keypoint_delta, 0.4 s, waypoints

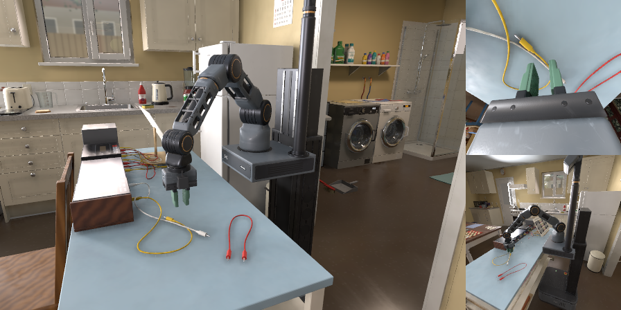R -160 395 839, 0 100 0, 91 0 42, 22. Base. Camera 472, 0 28 96, 100 -1 0

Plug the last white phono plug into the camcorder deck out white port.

R567502430513501484486501517 B500500500
